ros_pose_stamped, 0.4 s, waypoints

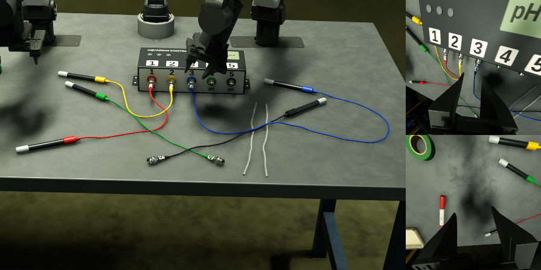R 399 -297 965, -3 -2 -100, -2 100 -1, 75. L 382 87 929, 1 -34 -94, 6 94 -34, 39. Camera 1724 -7 1629, -84 7 -54, 6 100 4
right_pose: {position: {x: 0.3990, y: -0.2968, z: 0.9651}, orientation: {x: 0.008, y: -1.000, z: 0.008, w: 0.017}}
right_gripper: {position: 0.0750}
left_pose: {position: {x: 0.3817, y: 0.0867, z: 0.9286}, orientation: {x: 0.029, y: 0.985, z: -0.172, w: 0.012}}
left_gripper: {position: 0.0391}

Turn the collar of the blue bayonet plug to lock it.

right_pose: {position: {x: 0.3991, y: -0.2965, z: 0.9652}, orientation: {x: 0.008, y: -1.000, z: 0.008, w: 0.017}}
left_pose: {position: {x: 0.3918, y: 0.0799, z: 0.9630}, orientation: {x: 0.028, y: 0.997, z: -0.067, w: 0.036}}
left_gripper: {position: 0.0747}
